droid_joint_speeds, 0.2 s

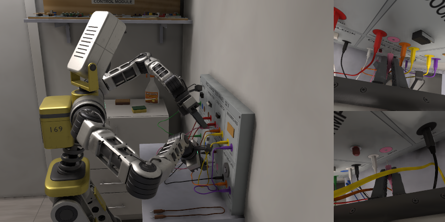R joints 65 62 -78 122 -133 51 -93, 487 -168 88, 62 33 -71, -11 -86 -50, 11. L joints 116 8 -102 94 80 -53 96, 493 -122 246, 53 -41 -74, -11 -90 42, 11. Torso joints 420. Base. Camera 90 -1164 685, 22 92 -32, 97 -23 1

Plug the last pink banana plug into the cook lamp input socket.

[0.02, -0.03, 0.00, -0.09, 0.06, -0.03, -0.07, 1.00, -0.03, -0.02, 0.00, -0.09, 0.02, 0.01, -0.08, 1.00, 0.000, 0.000, 0.000, 0.00]
